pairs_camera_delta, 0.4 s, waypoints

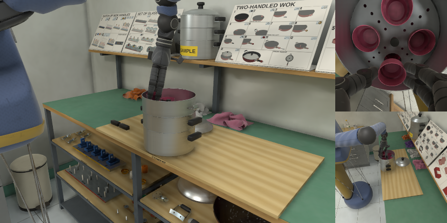R -52 -74 993, -20 93 30, 3 31 -95, 48, tips 0 -35 177, 15 34 178, -15 35 178. Camera 473, 0 -95 -31

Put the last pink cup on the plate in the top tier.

position x=+0 y=+33 z=+10 rotation rx=+0.1 ry=+0.1 rz=-0.1 grip=-16 thumb thumb_x=+0 thumb_y=+3 thumb_z=+0 index index_x=+0 index_y=-2 index_z=+0 middle middle_x=+0 middle_y=-1 middle_z=+0
